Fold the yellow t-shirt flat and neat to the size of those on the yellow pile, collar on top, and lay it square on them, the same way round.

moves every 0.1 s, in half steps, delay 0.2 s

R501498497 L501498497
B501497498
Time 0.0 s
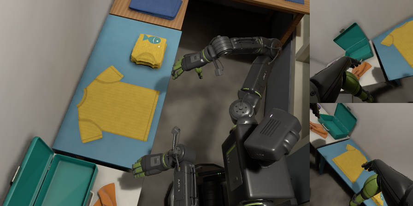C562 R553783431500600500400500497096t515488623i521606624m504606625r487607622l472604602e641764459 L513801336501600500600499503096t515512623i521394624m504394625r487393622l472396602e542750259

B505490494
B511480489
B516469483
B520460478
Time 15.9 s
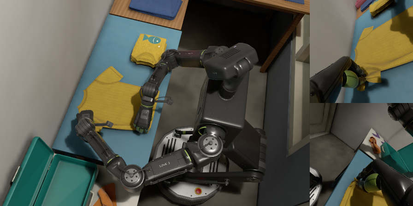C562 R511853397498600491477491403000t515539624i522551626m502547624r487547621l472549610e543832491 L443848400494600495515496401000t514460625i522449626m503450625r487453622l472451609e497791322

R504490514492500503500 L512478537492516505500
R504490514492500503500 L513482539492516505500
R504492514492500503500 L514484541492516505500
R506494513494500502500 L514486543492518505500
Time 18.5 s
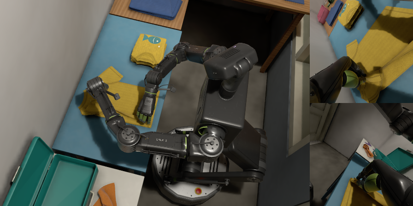C562 R514852408493595468478468408000t515539624i522551626m502547625r487547621l472549610e560836506 L452848435472593478468469410000t514460625i522449626m503450626r487453622l472451609e492787361

R504506502496500500500 L505516511498508504500
R503506501 L505516508498506504500
R501506502498500501500 L504516507497506502500
R501504502498500501500 L503514505
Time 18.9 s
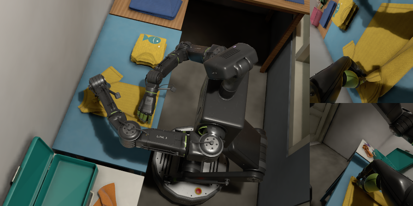C562 R514854409492594465479465409000t515539624i522551626m502547625r487547621l472549610e563837507 L452852438468592477463466414000t514460625i522449626m503450626r487453622l472451609e493789366

R503504501 L502510503498504501500
R503504501498500501500 L503508501
L503508501498504501500
R502500499
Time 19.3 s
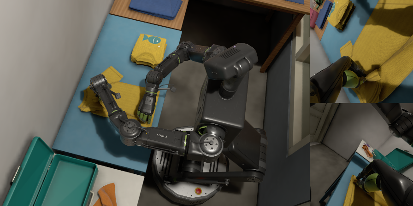C562 R514855410492593464479463409000t515539624i522551626m502547625r487547621l472549610e565837508 L453855440467591476460464416000t514460625i522449626m503450626r487453622l472451609e494791369

hold
hold
hold
hold
R501498497
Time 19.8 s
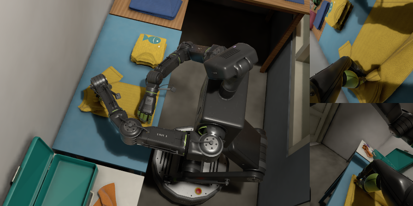C562 R514856410491593464479463410000t515539624i522551626m502547625r487547621l472549610e565837508 L453857440466591476459463417000t514460625i522449626m503450626r487453622l472451609e494791370

R501498494 L502498496
hold
hold
L501498497
hold
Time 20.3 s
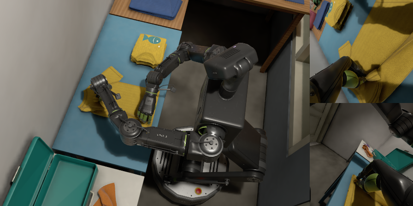C562 R514856409491593464479463410000t515539624i522551626m502547625r487547621l472549610e565837508 L453857440466591476459463417000t514460625i522449626m503450626r487453622l472451609e494791369

Ri496478490 Lt505465482i497521490
Rt503523489i498487494m502499498r500506501l499505501 Lt503476489i498512495m501503497r499494500l499495501
R501498497t501502497i499505499m501513501r499514501l498516501 L502496499t501499497i499493500m501489500r500488500l498485501
Rt500486500i499516500m500521501r500524502l499524500 Lt501515500i499483500m501483500r499480500l500479500
Rt500482501i499517500m501517500r500517500l501516499 Lt501518500i499482499m500486500r500486500l501485499
Rt500483502i499516500m501513500r501510499 Lt501518501i500485499m500489500r501491499
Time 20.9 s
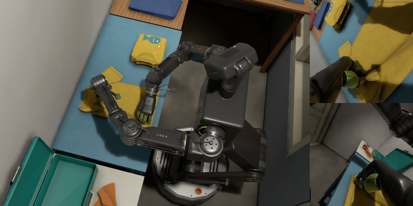C562 R514856409491593464479463410000t515540623i523553626m503551625r487553622l471555610e565837508 L453857440466591476459463417000t514459624i521447626m504447625r487447622l471445610e494791369

Rt500494500i499506499m501505500l501502499 Lt500507500i500495500m500495500r501494500l501496499
Rt500499500 Lt500501500
Ri500499500 Lr500498500
hold
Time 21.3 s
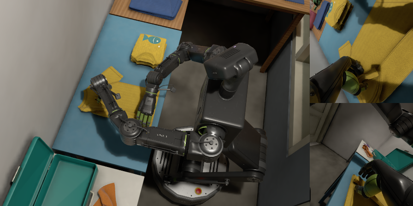C562 R514856409491593464479463410033t515523624i521571625m504570625r488570622l472571609e565837508 L453856440466591476459463417033t515477624i521429625m504430625r488432621l472430609e494791369

hold
L502498496
hold
R501496497 L500496496
hold
R502496496 L501494497
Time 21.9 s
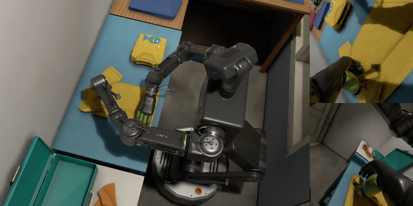C562 R514856409491593464479463410032t515523624i521570625m504570625r488571622l472572609e565837508 L453857439466591476459463417032t515477624i521430626m504430625r488430621l472428609e494791369

R501496494 L502496496
L502496496
hold
R501496497 L501496497
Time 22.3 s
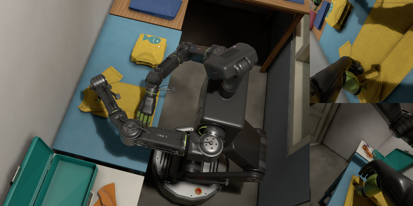C562 R514855409491593464479463410032t515523624i521570625m504570625r488571622l472572609e565838507 L453856439466591476459463417032t515477624i521430626m504430625r488430621l472428609e494791369

hold
L501496497
L502496496
R502498496
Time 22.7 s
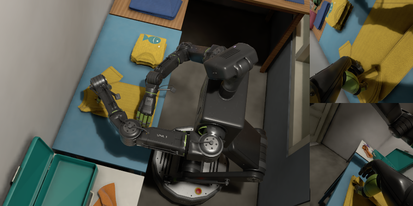C562 R514855409491593464479463410032t515523624i521570625m504570625r488571622l472572609e564837507 L453856439466591476459463417032t515477624i521430626m504430625r488430621l472428609e494791368

hold
hold
hold
R500496493508500497500 L500496496508502497500e498498489
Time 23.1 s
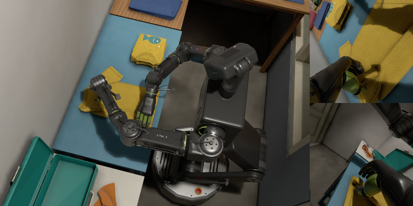C562 R514855408491593464479463410032t515523624i521570625m504570625r488571622l472572609e564838507 L453856439466591476459463417032t515477624i521430626m504430625r488430621l472428609e494791368

R500494488517500496500 L499496491516504495500
R499496487521500496500 L500498488519504493500
R499496487520500494500 L502498489519504493500
R498494489520500494500 L502496492519506493500
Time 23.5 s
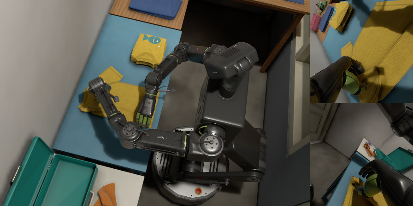C562 R514854407493595471478470407032t515523624i521570625m504570625r488571622l472572609e561836505 L453855438468593483456470415032t515476624i521430626m504430625r488430621l472428609e493791365

R501494490523500495500 L502498492519506493500
R501496490523500495500 L500498493519506493500
R499498491523500495500 L503496493519506493500
R500498493523500495500 L502496492519506493500
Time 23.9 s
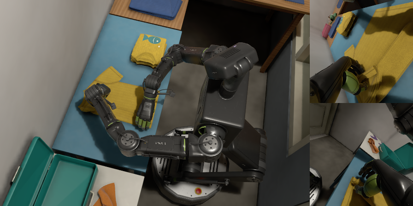C562 R514854406497599487477487404032t515523624i521570625m504570625r488571622l472572609e552834500 L453855437473596498452485414032t515476624i521430626m504430625r488430621l472428609e493795358

R501496494523500495500 L503498493519506493500
R502496496522500493500 L501498494518504491500
R502496496520500494500 L502500496518504491500
R502498499517500496500 L503502498516504495500
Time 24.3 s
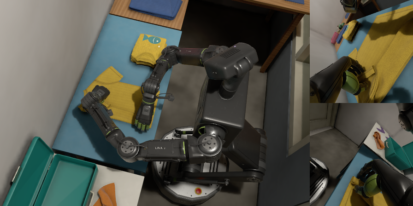C562 R513854405502600506477506403032t515523624i521570625m504570625r488571622l472572609e541829493 L453855436480597515447502415032t515476624i521430626m504430625r488430621l472428609e493801353

R502500503512500497500 L506504498512504497500
R504500507511500498500 L507504500509502496500
R507502510511500498500 L506504501509502496500
R505500511 L507502503507502496500
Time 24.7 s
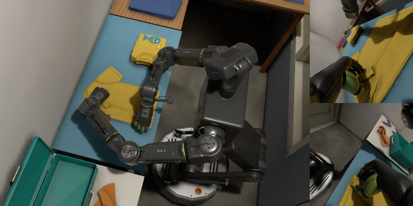C562 R514854406504599516477516404032t515523624i521570625m504570625r488571622l472572609e538827490 L454856436484596524445512417032t515476624i521430626m504430625r488430621l472428609e494804351

R505498511 L508500505
R504498514502500499500 L510498508
R505500516 L511498510
R506500517 L512498511
